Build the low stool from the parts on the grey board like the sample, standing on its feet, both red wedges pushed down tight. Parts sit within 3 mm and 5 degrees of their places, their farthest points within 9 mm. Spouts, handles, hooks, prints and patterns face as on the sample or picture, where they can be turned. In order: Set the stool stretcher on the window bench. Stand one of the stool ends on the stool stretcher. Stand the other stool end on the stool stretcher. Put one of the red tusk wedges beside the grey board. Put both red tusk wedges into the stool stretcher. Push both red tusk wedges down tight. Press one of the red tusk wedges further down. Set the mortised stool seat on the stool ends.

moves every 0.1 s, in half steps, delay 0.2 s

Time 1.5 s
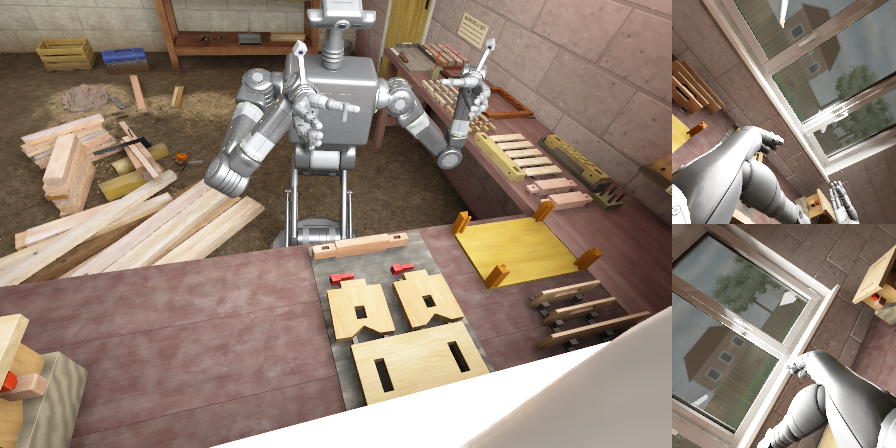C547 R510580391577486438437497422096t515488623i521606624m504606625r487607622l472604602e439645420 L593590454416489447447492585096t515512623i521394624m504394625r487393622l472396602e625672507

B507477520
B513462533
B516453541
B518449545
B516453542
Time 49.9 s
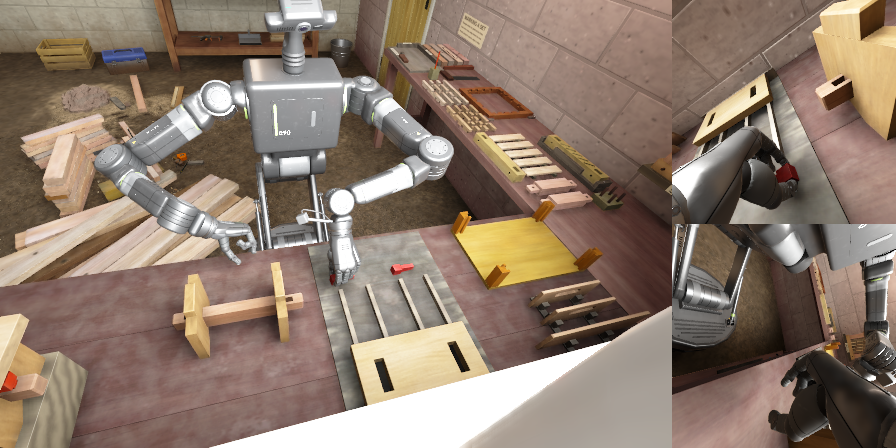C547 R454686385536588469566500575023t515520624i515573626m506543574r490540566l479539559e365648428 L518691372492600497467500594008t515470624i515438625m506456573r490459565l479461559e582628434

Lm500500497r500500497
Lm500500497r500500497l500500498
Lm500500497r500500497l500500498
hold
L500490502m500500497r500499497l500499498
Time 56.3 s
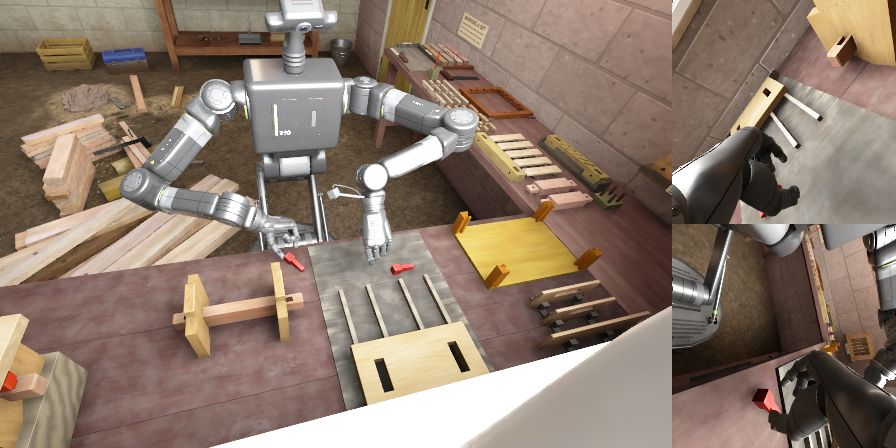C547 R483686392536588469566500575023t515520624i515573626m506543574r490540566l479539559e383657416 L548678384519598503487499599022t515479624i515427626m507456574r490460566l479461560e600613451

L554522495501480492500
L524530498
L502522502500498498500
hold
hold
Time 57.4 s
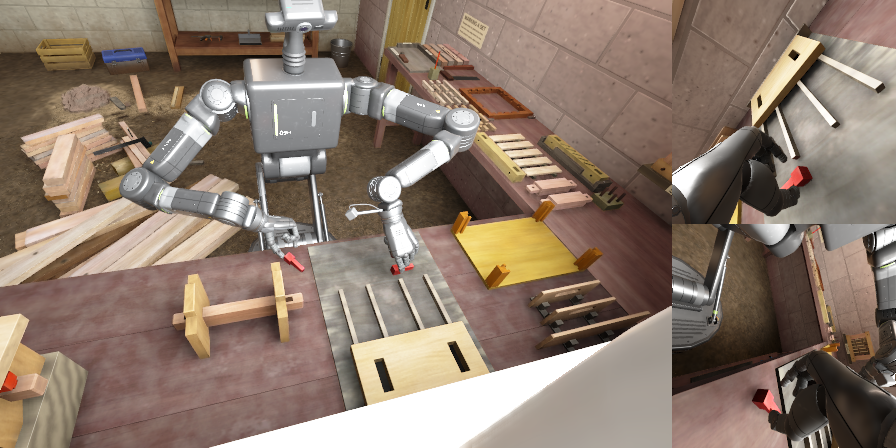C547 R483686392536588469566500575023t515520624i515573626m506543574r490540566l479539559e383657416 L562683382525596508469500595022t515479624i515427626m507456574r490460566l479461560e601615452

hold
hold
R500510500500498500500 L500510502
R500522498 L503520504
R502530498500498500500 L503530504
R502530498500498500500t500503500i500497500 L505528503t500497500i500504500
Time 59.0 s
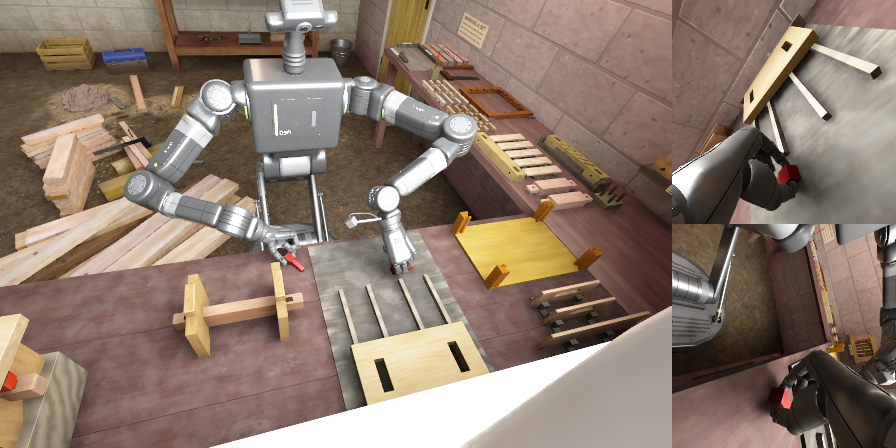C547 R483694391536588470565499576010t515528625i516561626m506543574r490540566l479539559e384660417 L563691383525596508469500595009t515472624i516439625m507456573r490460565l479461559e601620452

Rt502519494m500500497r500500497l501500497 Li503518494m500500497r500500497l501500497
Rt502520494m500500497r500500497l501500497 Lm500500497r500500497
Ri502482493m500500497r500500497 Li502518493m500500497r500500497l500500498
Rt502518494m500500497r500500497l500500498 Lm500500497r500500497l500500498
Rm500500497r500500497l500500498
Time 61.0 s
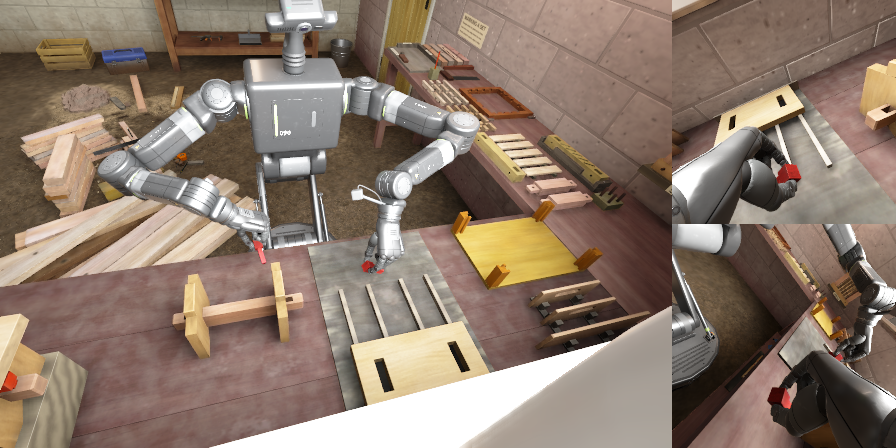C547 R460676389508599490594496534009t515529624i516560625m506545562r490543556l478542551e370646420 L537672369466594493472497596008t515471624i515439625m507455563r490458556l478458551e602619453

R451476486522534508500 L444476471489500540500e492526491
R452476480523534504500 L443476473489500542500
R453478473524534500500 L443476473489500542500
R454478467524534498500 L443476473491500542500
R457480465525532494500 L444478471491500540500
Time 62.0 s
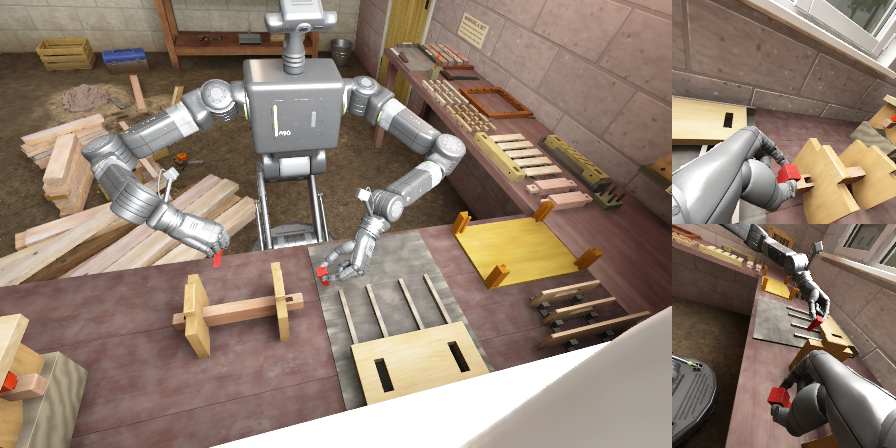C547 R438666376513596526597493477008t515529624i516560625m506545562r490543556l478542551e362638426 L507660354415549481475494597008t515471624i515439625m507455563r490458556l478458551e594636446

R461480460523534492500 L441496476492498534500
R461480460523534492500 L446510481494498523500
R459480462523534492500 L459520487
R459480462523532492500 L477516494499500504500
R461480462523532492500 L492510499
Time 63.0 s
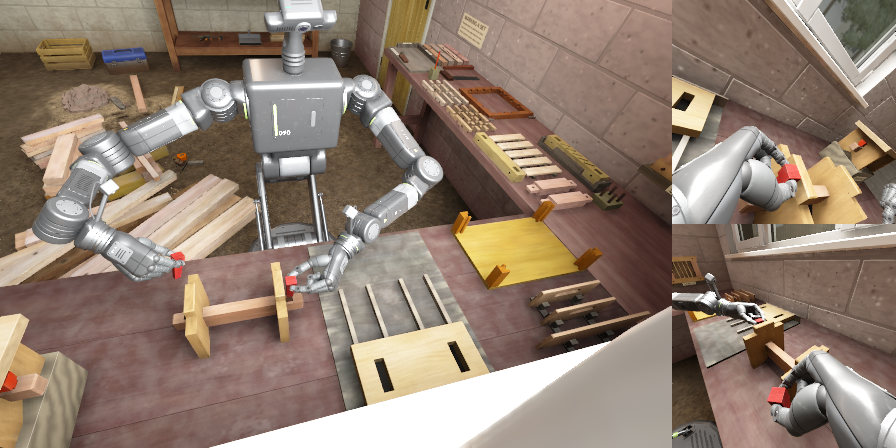C547 R421658356548576543569499427008t515529624i516560625m506545562r490543556l478542551e362636426 L492661348406527479476494597008t515471624i516439625m507455563r490458556l478458551e582650442

R498494450513534480500
R502496449511534480500
R503498449510534478500
R505498448510534478500
R503498449510534478500
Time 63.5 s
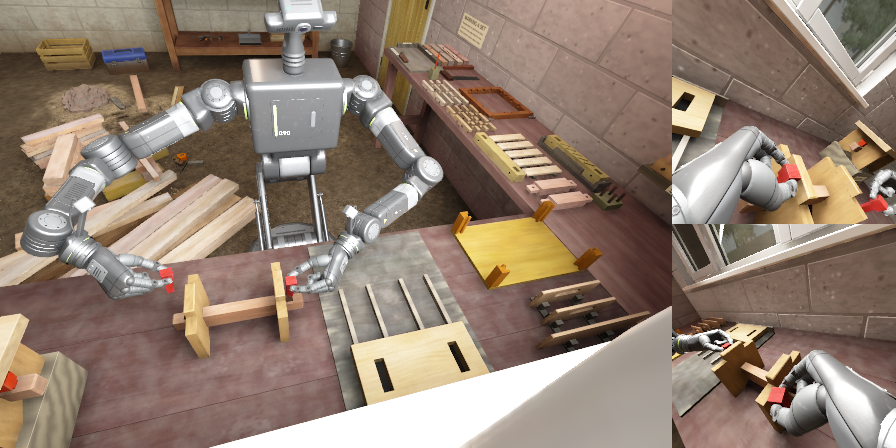C547 R421657343570562535545499411008t515529624i516560625m506545562r490543556l478542551e364638424 L492661348406527479476494597008t516471624i516439625m507455563r490457556l478458551e582650442

R508502452511534480500
R518510460509530482500
R524518476506522489500
R527524493
R523518504500504498500
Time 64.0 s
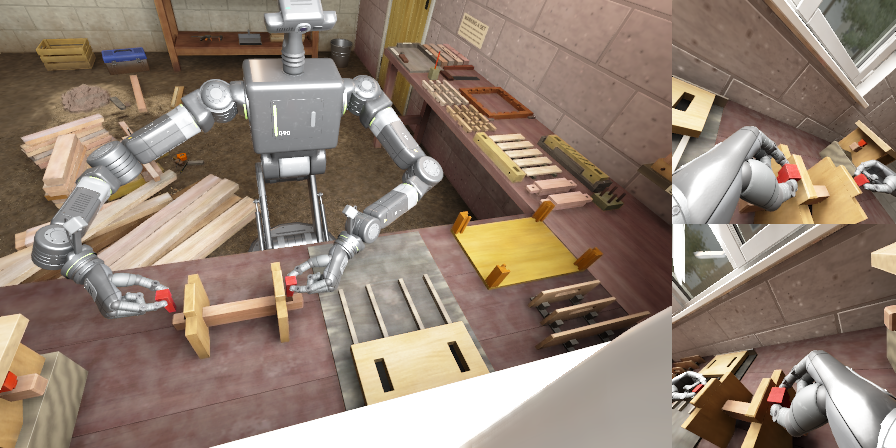C547 R424658332586547519521502402008t515529624i516560625m506545562r490543556l478542551e367642423 L492661348406527479476494597008t516471624i516439625m507455563r490457556l478458551e582650442

R515510506
hold
R502496502500500500500
hold
R503498504
R507502505500498500500 L498500502496500501500
R512504508 L496504503494500499500
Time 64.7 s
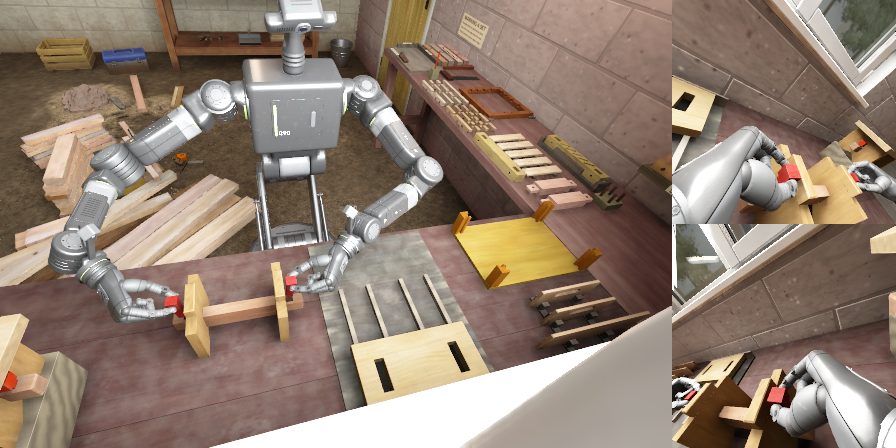C547 R427661332587546518519502402008t515529624i516560625m506545562r490543556l478542551e367644424 L492661348406527479476494597008t516471624i516439625m507455563r490457556l478458551e582650442

R514506508500496500500 L496508501494498499500
R512506508 L498506500494498499500
R507506507 L498508502496500499500
R505504505500498500500 L500506502
R502504502 L500506502
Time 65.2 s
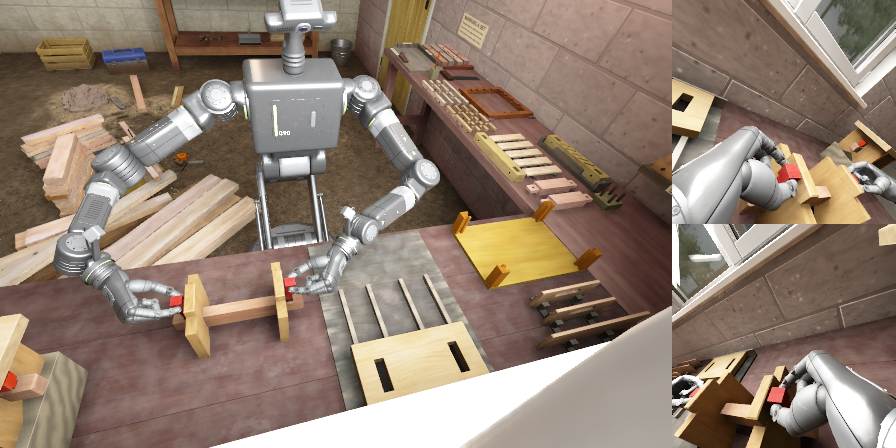C547 R429663333586546520521502402008t515529624i516560625m506545562r490543556l478542551e367645423 L491663347406527477475498597008t516471624i516439625m507455563r490457556l478458551e581654443

R502506502 L500506502
R500508502 L500510502
R501508504 L501510504
R502508502e500498500 L501510504
R503512504 L503510504
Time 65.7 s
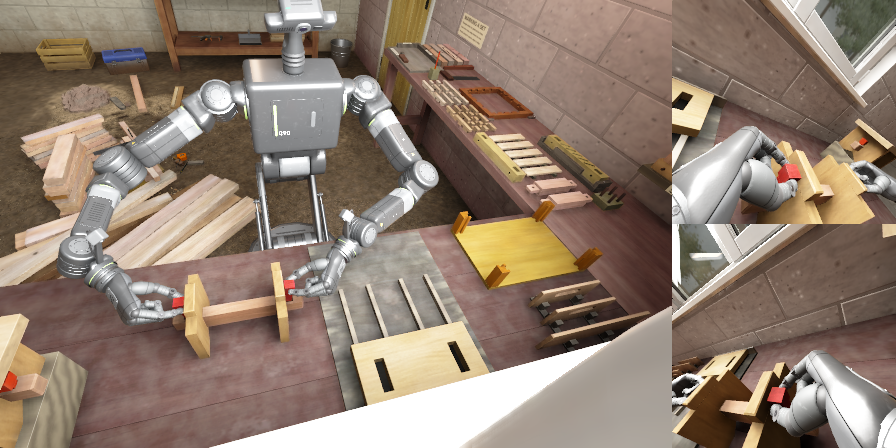C547 R430665333586546521522502403008t515529624i516560625m506545562r490543556l478542551e368646423 L491665347406527477476499597008t516471624i516439625m507455563r490457556l478458551e580655443

R502514502 L502514502
R502516502 L500516500
R502514502500500502500t499518495 L500514500
hold
R503508504
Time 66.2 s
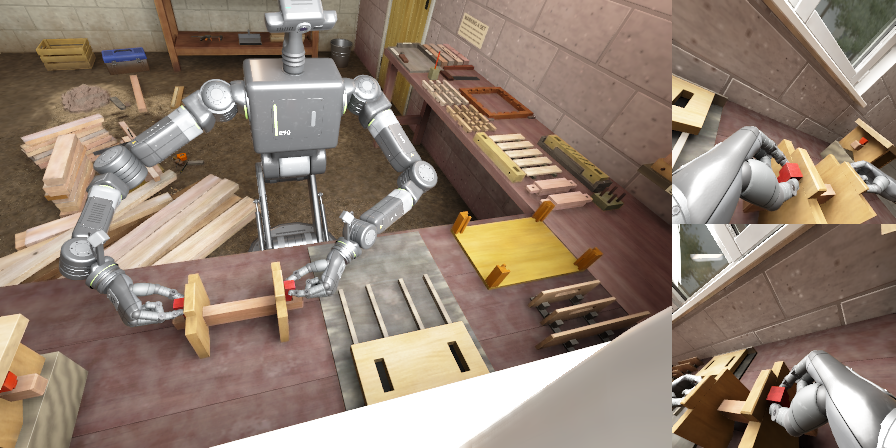C547 R430666333587546520522501402008t518529624i516560625m506545562r490543556l478542551e368646423 L491667348406527477476499597008t518470624i516439625m507455563r490457556l478458551e580656443

hold
Rt496518494 Lt499482494
hold
hold
Rt498509498i501491497 Lt499491497i501509497
Rt501500500i500499500 Lt500501500i500501500
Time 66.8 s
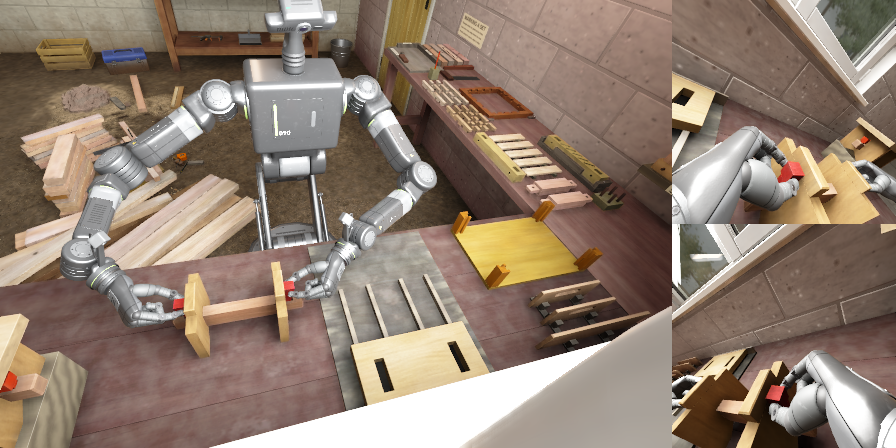C547 R430667333587546520522501402008t518529624i516560625m506545562r490543556l478542551e368646423 L491668348406526477476499597008t518470624i516439625m507455563r490457556l478458551e580656443

Rt501499500i500501500 Li500499500
Rt501499500i500501500 Lt500501500i500498500
Rt500499500i500502500 Lt500501500i500498500
Rt500498500i500503500 Lt500502500i500498500
Rt498493500i499509500m500499504r500498504l501498502 Lt499507500i500492500m500502503r500502503l500502503
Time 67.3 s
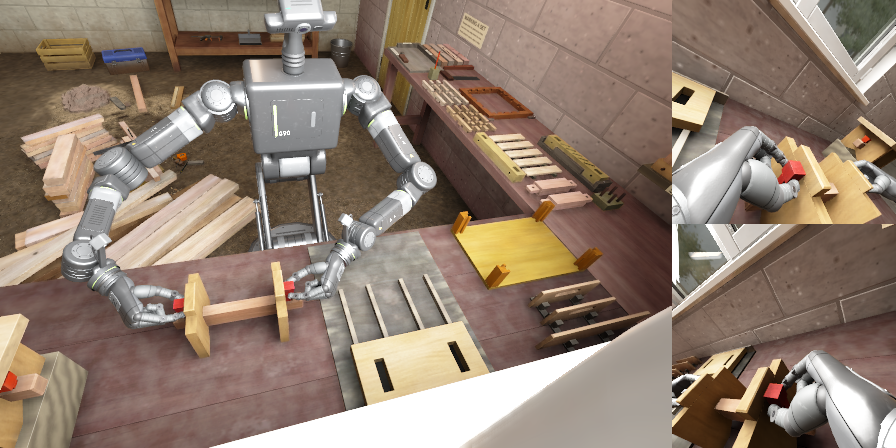C547 R430668333586546520522502402012t519526624i515562626m506545562r490543556l478542551e368647423 L491668347406527477476499597012t518473624i516437626m507455563r490457556l478458551e580656443

Rt498495500r500499503l500499503 Lt498505500m500501506r500503504l500501503
Rt498498500m500499508r500498507l500498505 Lt497503500i499495500m499500506r500502506l501502506
Rt498501500i500502500m500500505r500499505l500499504 Lt498500500m499500506l501500504
Rm500500503r500500504l500500502 Lm500500505l500500503
Rm500500502r500500502l501500502 Lm500501504r500500502l500500502
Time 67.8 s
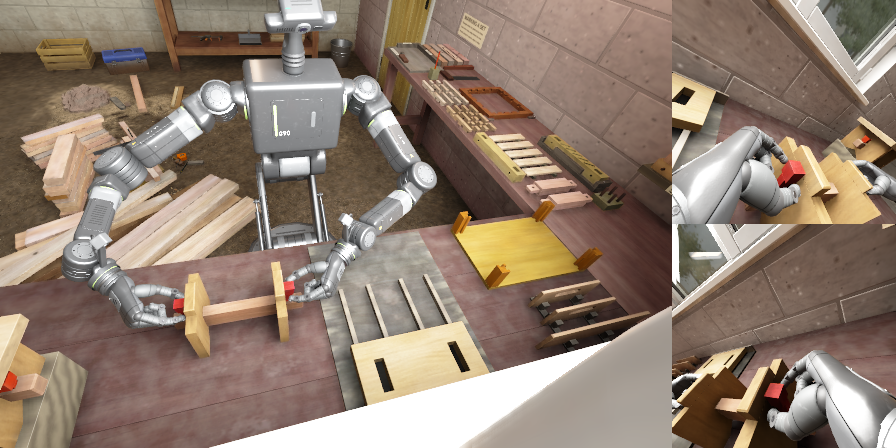C547 R430668333586546520522502402021t516521624i515571626m506543569r490541562l478540555e368646423 L491668347406527477476499597021t516478624i515429626m506456569r490460561l478460555e580656443

Rm500500502r500500502 Lm500500502r500500502
Rm500500502 Lm500500501r500500502
R498492502m500500502r500499501l500500502 L503494504500498498500r500500502l501500501
R490484500m500500502 L505488503501496494500
R481472497498500500500r500500501 L507480507504492489500
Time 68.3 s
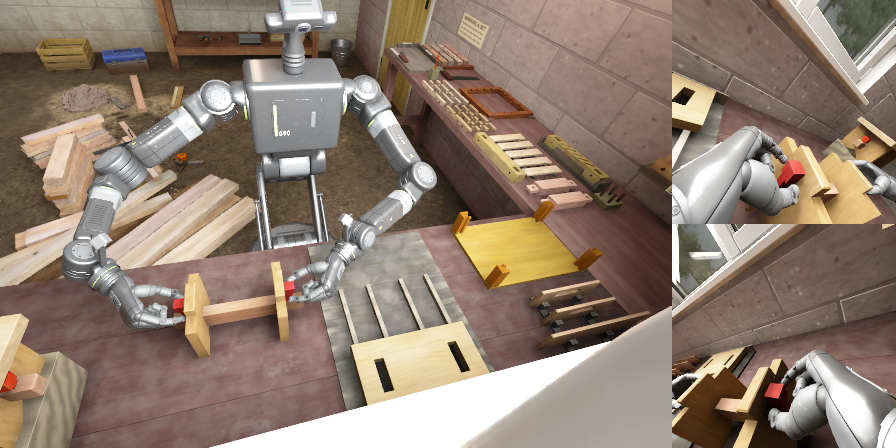C547 R430668333586546520522502402020t515522624i515572626m506543572r490540565l479539558e368646423 L491668347407527477476499597020t516478624i515429626m506457574r490460565l478460558e580657443

R473462494498498500500 L512470508505486483500l500501501
R473462494498498500500 L516464509505484481500
R477468496498498500500 L516462509505482479500
R486478498t500505500i500494500 L514468510505486481500e504480489
L512474508504488485500e502480489
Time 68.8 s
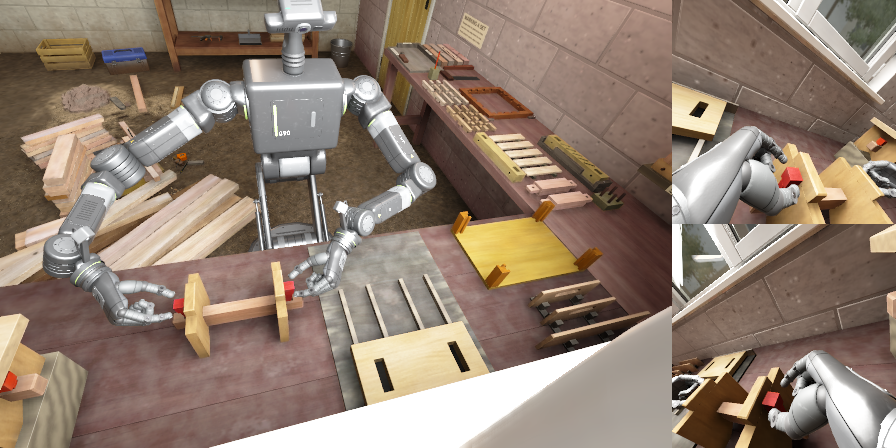C547 R424661331586547521523501403020t515522624i515572626m506543574r490540566l478539560e368644422 L494662348414540469465499594020t516478624i515429626m506457574r490460566l479461560e580657444

Rt500505500i500493500 L509484505
Rt500504500i501493500 L505490503501496496500
Rt500504500i501493500
Rt500504500i501493500 L500496502500500500500
Rt499504500i500493500 L500498502t499495500i500506500
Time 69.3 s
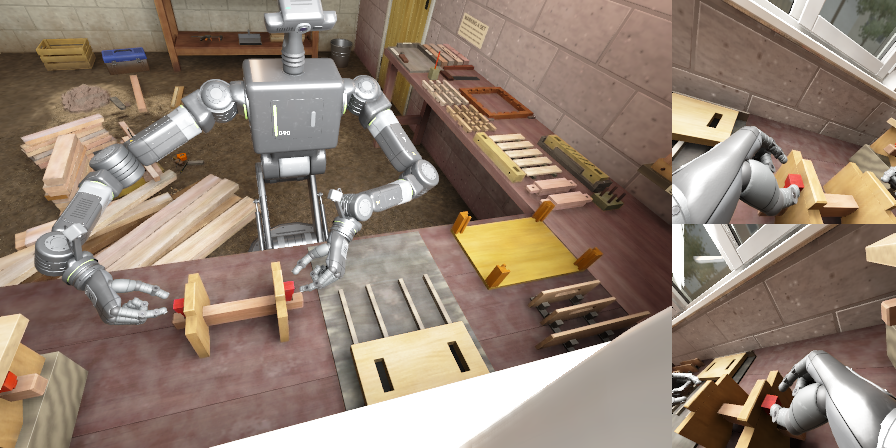C547 R423660331586547521523500403008t516529624i516561626m507543574r490540566l478539560e368643422 L496659349419547464460500591020t516478624i515429626m506457574r490460566l479461560e580654442

Rt499504500i500493500
Rt500504500i501493499 Li500507500
Rt500505500 Lt500496500i500507500
Rt500505500 Lt500496500i500507500
Rt500505500 Lt500496500i501507499
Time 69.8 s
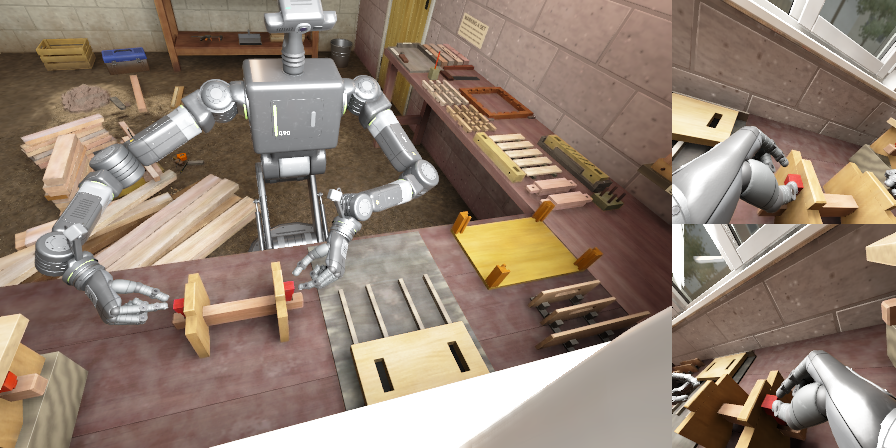C547 R423660331586547521523500403000t515536624i517551625m506543574r490540566l478539560e368643422 L496659349419547465460500592011t515473624i515437626m506457574r490460566l479461560e580654442

Rt500505500 Lt500496500i501507499
Rt500502499 Lt500496500i501506500
Rt501507498i501493498m500500499r500500499l500500499 Lt500496500
Rt501505498i501494498m500500497r500500497l500500497 Lt500496500i501504500
Lt500495500
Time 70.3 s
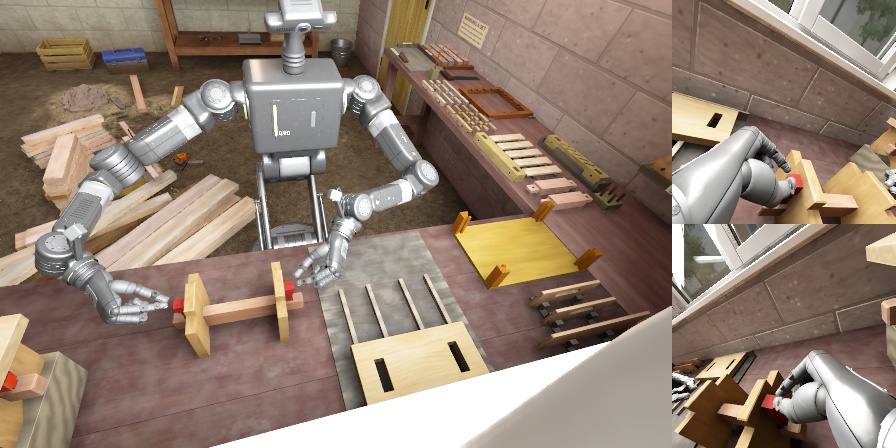C547 R423660331586547521523500403000t515540624i517551626m506543574r490540566l478539560e368643422 L496659349419547465460500592000t515466624i516446626m506457574r490460566l479461560e580654442

Rt500505499m500500497r500500497l501500497 Lt500495500
Rt500505499i500499500m500500499l501500499 Lt500495500
Rt500505499i500501500m500500501r499500500l500500501 Lt500495500
Rt500504499i500502501m500500502r500500502l500500502 Lt500497499i500504499
Rt500504499i500500499m500500502r500500502 Lt500495498i500506498m500500499r500500498l500500498
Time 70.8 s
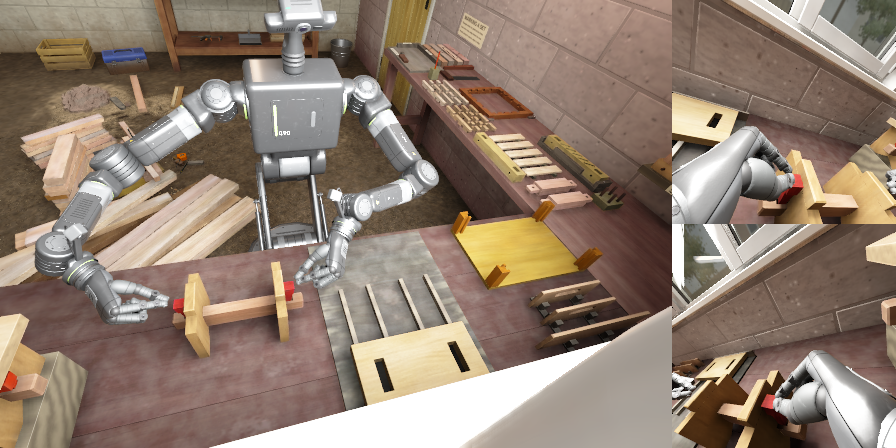C547 R423660331586547521523500403000t515538625i517550625m506543570r490540562l479540556e368643422 L496659349419547465460500592000t515461625i517448626m506457574r490460566l479461560e580654442

Lm500500497r500500497l501500497
Rt500505499 Lr500500497
Rt500503499i500502500m500500501r500500501l500500501 Lm500500497r500499498l500499498
Lm500500497r500499498
Rm500500501r500500501 Ll500499498
Lt501496499
Rt501504499i500501500 Lr500500499
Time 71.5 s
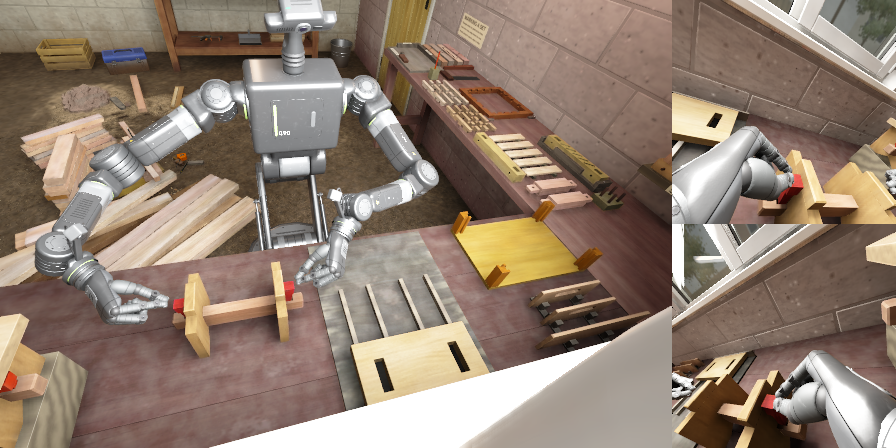C547 R423660331586547521523500403000t514538625i517550625m506543573r490540566l478539559e368643422 L496659349419547465460500592000t515460624i517449625m506457568r490459561l479460555e580654442

Li501504499
hold
Rt500504499
hold
R503496504i500502500 Lt500496498
hold
R503496504
Lt501497499
Rt500503499
hold
Lt500496499
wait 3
Li500503499
Lt500497499
hold
Li501502499
hold
hold
Ll500500501
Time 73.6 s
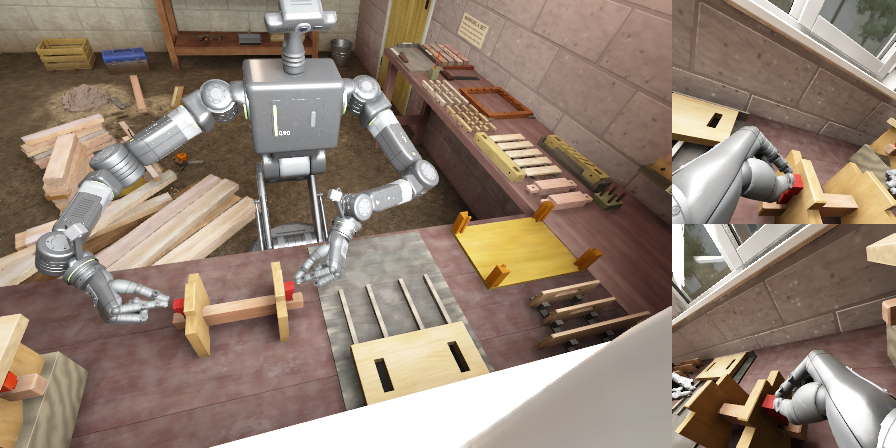C547 R423660331586547521523500403000t514538625i518550625m506543573r490540566l478539559e368643422 L496659349419547465460500592000t515462624i517451625m506457568r490459561l479460555e580654442

Lm500500501r500500501
Li500499500
hold
Lt500496498
Lt500497498
Lt500496499
Lt500496499
Lm500500499r500500499
Ll501500499
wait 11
Lt500497498
hold
hold
hold
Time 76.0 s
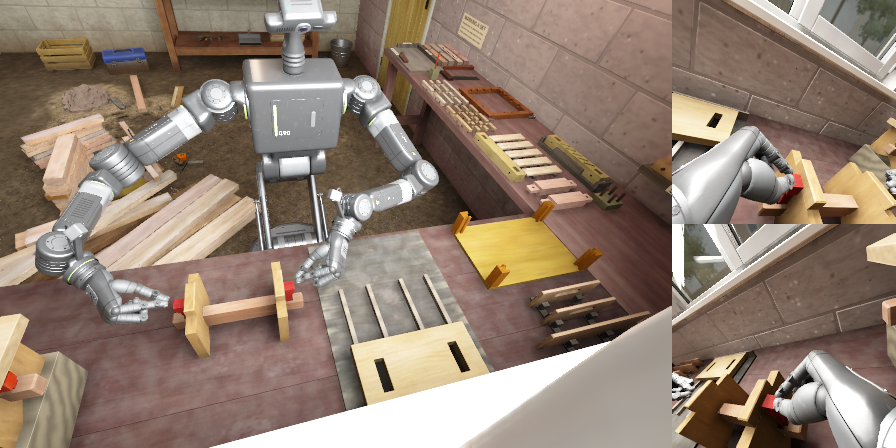C547 R423660331586547521523500403000t514538625i518550625m506543573r490540566l478539559e368643422 L496659349419547465460500592000t514463624i518451625m506457568r490459561l479460555e580654442

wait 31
Li500498500
hold
hold
hold
R515498506 L488500500i500498500
R528498509 L477504496
R534502510498500500500 L471506495500502500500i500498500
R528504509 L477508496i500498500
R519508507 L488508500i500498500
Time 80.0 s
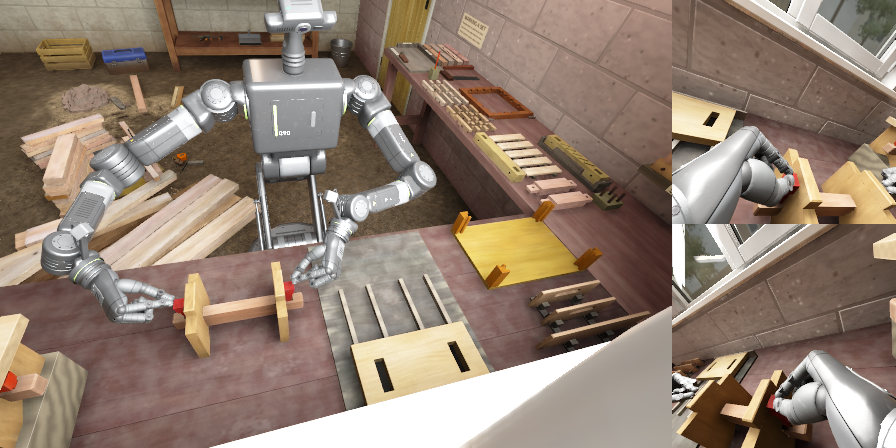C547 R427660332586547521523500403000t514538625i518550625m506543573r490540566l478539559e367644423 L492660348419547465460500592000t514463623i518452625m506457568r490459561l479460555e577655441

R511510506 L494510503i500498500
R509512507t499504498i500501500 L496510503i500498500
R510512509t498506498i500499499m500500499r500500499 L496510503i500498500
R509516507t498508497i501497498r500500498l501500499 L496516503t500493498i501502498
R507522507t498509497i501495498m500500497r500500497l501500497 L498520502t499490497i501505497m500499498r499499498l500499499
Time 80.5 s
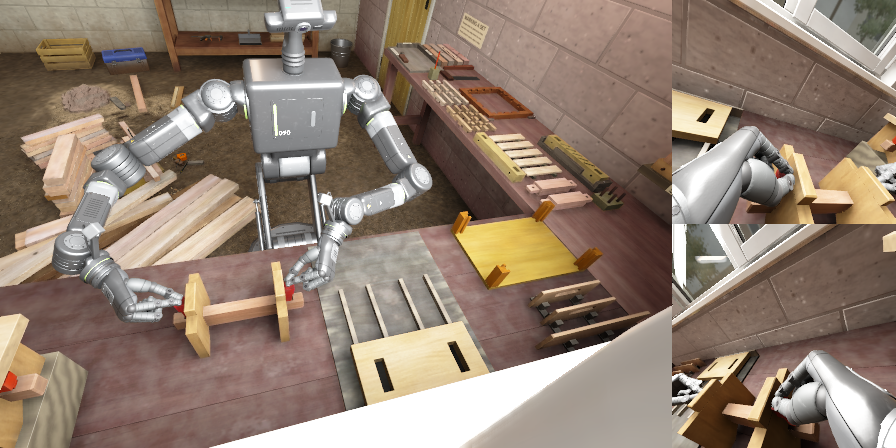C547 R430661333586546520523499403000t518539624i518550625m506543573r490540565l478539559e367645423 L490662348419547465461500592000t516462623i518451625m506457568r490459561l479460555e575657440

R505528505i501496498m500500497r500500497 L498528500t499490497i501506497m500500497l500500498
R507536503t496510497i501495498m500500497r500500497l500500498 L498534500t498490497i500507496m500500497r500499497l500500498
R508542501t495510497i500493497m500500497r500500497l500500498 L498542498t498489497i500508496m500500497l500499498
R508548501m500500497r500500497l500500498 L497548496m500499498r500499498l500499498e495514505
R508552499t495514495i501489495m500500497l500501498 L499554494t498488497m500499498e495514505
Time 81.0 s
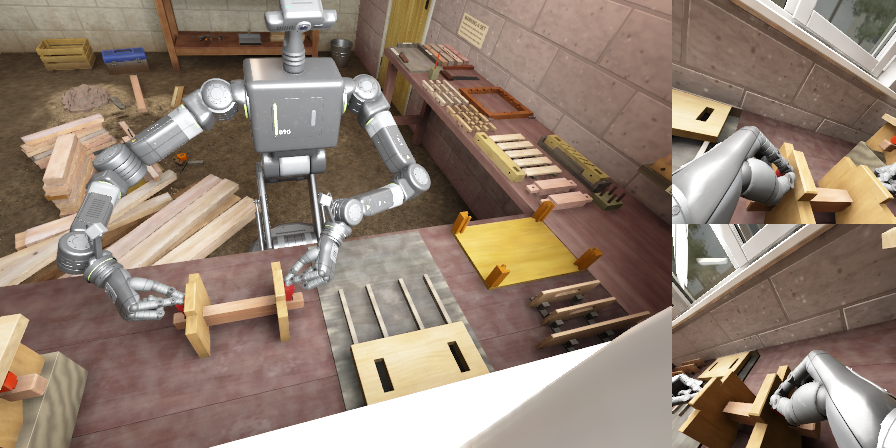C547 R429663334587545519523498403000t522539624i519549625m506543569r490540561l479540555e368646424 L489663349418545465461502592000t518461623i519452625m506456565r490458558l478459552e575659441

R510556498m500500497r500501498l500501498 L499556494i500509496r500499499e495516507
R510554498t494515495m500500497r500501498l500501498 L497554494e493518505
Ri499489495m500501498l500501498 Li499509496e495514505
Rm500501498r499501498 Lt497488496
hold
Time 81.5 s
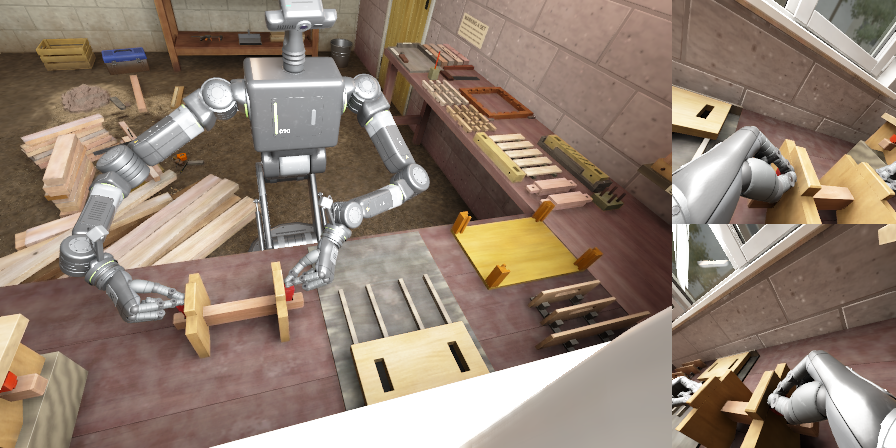C547 R429664334588545519522497403000t525539624i522549625m507544564r490541558l478541552e369647423 L490665349418544464461502592000t519461624i520452625m506455563r490457556l478458551e575660442

Lt499487496i500510496
R512548502t491514496m500501499r500502499 L497544494
R512552502 L497548494
R512556502 L497554494t499488497i501508497
R512558502 L497560494507498495500
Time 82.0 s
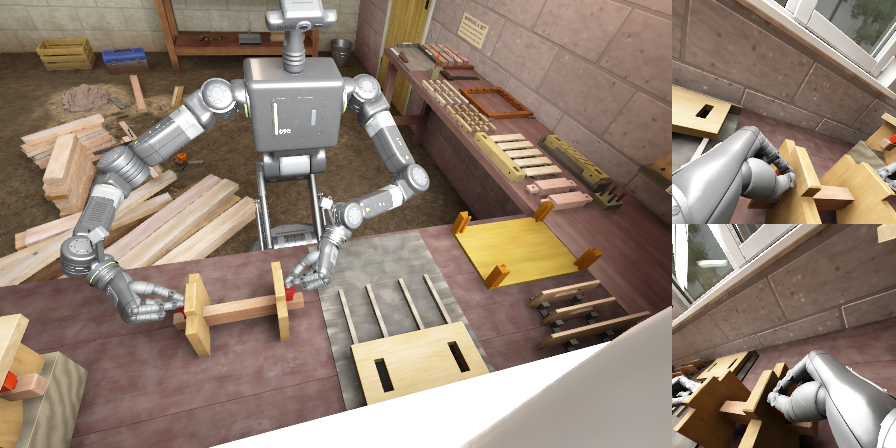C547 R429666334588545519522498402000t526541624i523551626m506545562r490543556l478541551e369648423 L490665349418544464461502592000t517461624i518452625m506455563r490457556l478458551e575660442

R512560502 L497564494t498490497i500507497m500500501
R513560504 L497560494t497493498i499504499m500500502r500501501l500501502
R513558504 L497558496m500501504r500501503l501501503
R511556504 L497558496m500501504r500501504l501501503
R511554504 L497554496t498493498m500501503
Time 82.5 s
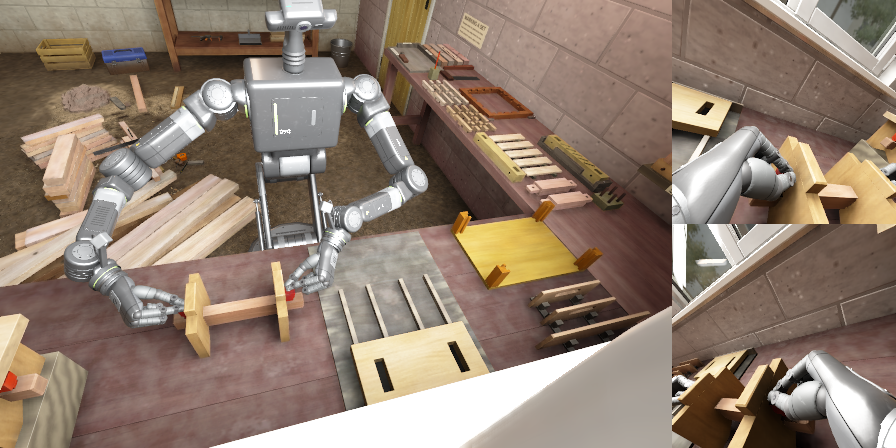C547 R429669333588545518522497402000t527543624i523552626m506545562r490543556l478541551e370650423 L490669349418544464461502592000t518460624i518451625m506456565r490458558l478459553e574662443

Lm500500502l500500502
Lr500500501
Li500505498m500500501
Lt498493498
hold
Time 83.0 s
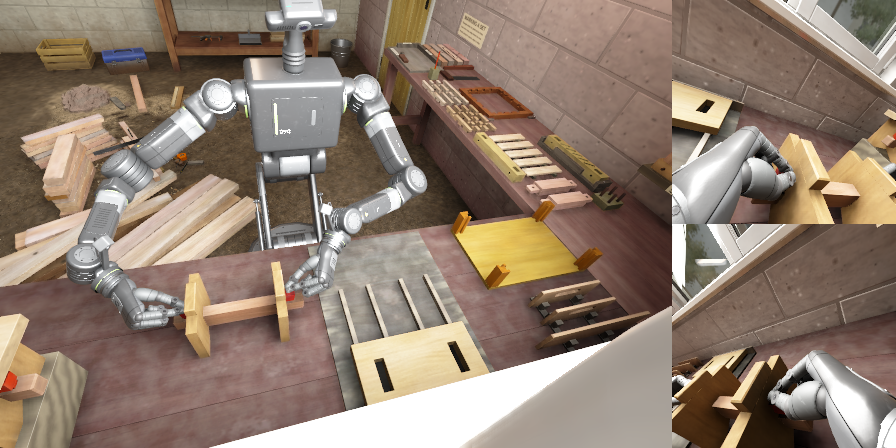C547 R429671333588545518522497402000t527543624i523552626m506545562r490543556l478541551e370650423 L490670349418544464461503592000t518460624i518450625m506456569r490458561l478460556e574662443

R511542506 L495544497t498487496i501513495m500500499l500500499
R511544506 L495548497t497493498i499504498r500500499
Lt498487496i501513495m500500497r499500497l500499498
Lm500500497l501499498
Lm500500497r500499497l501499498
Lm500499498l500499498
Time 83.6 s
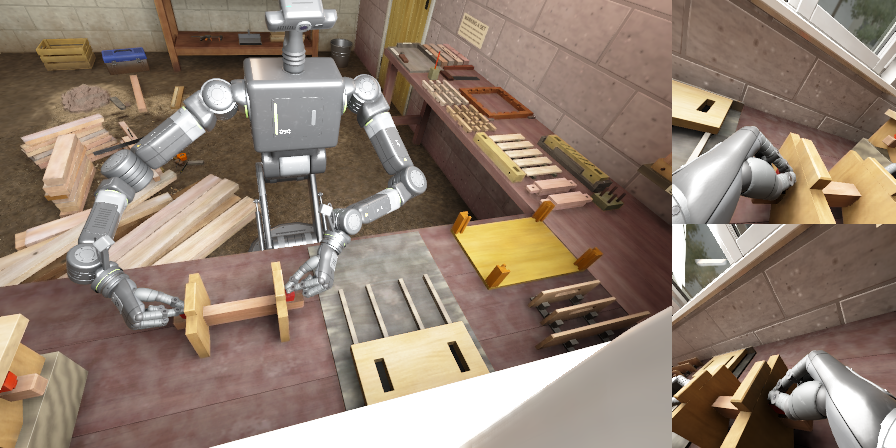C547 R429671333588545518522497402000t527543624i523553626m506545562r490543556l478541551e370650423 L490670349418544464461503592000t517460625i517451625m506456567r490458559l478459554e574663444

Lm500499498r500499498
R511538504 L497538496
R509526505503498506500e493496505 L497528496506498497500
R505512503503498504500 L498512498504500497500l500500499
R500494502500500500500 L498494500500500500500t499486495m500499499
R488482498 L509478503e514486500
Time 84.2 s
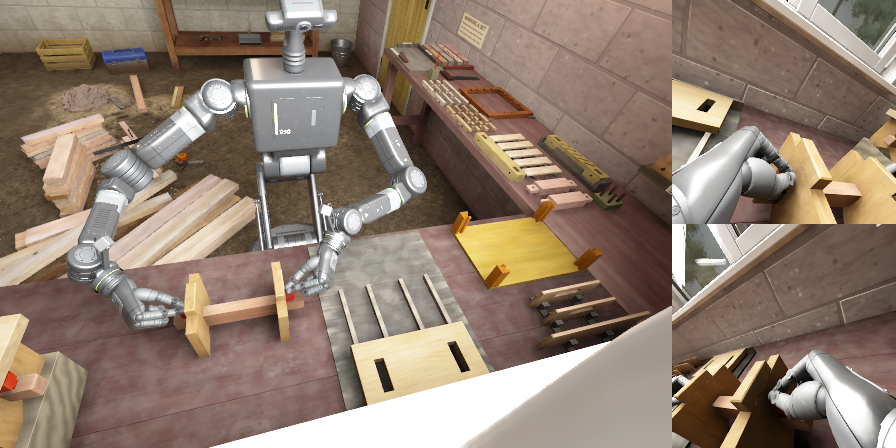C547 R429671333588545518522498402000t526543624i523552626m506545562r490543556l478541551e369649424 L490671349418544464461502592000t517461625i518451625m506455563r490457556l478458552e574663444

R469474495498500500500i496486495 L526468508498500500500e527478506
R461470495 L539466512t500497499i500499500m500501502r500500501l501501501e536474510
R467476497 L537478514t500497499m500502505r500501504l501502504e531482513
R480486499i502487495 L526486512t500496499m500502507r500502506l501502505
Lt500495499i500501500m500501507r500502506l501501505
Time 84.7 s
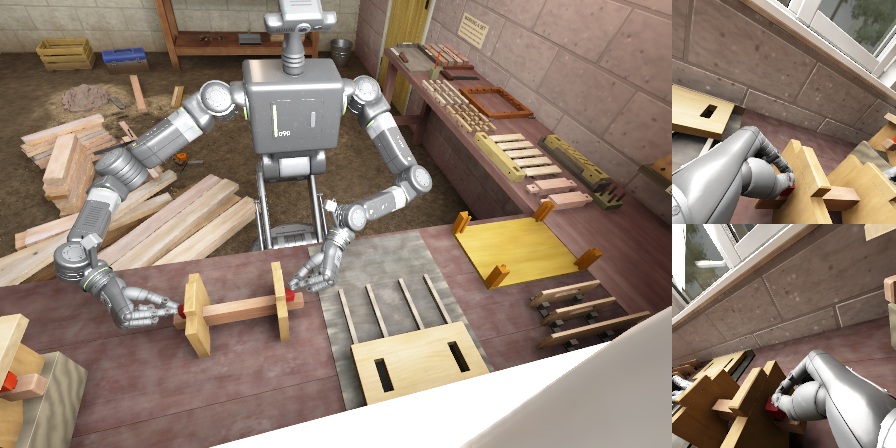C547 R424667332588544518522497402000t519543624i516552626m506545562r490543556l478541551e368647424 L494666350418544464461503592000t515461625i517450625m506455564r490457557l478459552e580659445

Rm500500501
L502500502m500500503r500500502l500500502
Rt497505498i501494498m500500499l500501499 Lt500493498i501505498m500499500
Rt497504498i501495498m500499502r500499502l501500501 Lm500499498r500500498l500500499
Rt497504498m500499503r500499503l501499502 Lm500500497r500500498l501500498
